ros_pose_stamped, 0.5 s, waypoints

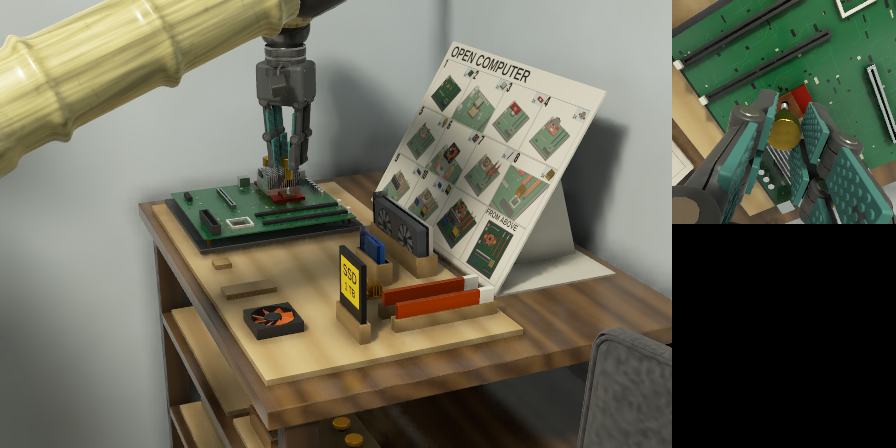R 850 -46 116, 0 1 -100, -31 95 1, 21. Camera -215 -1077 544, 71 62 -35, 65 -76 -1
pose: {position: {x: 0.8504, y: -0.0458, z: 0.1156}, orientation: {x: -0.157, y: 0.988, z: 0.004, w: 0.000}}
gripper: {position: 0.0213}

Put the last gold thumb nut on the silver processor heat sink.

pose: {position: {x: 0.8496, y: -0.0461, z: 0.1104}, orientation: {x: -0.157, y: 0.988, z: -0.002, w: 0.003}}
gripper: {position: 0.0005}
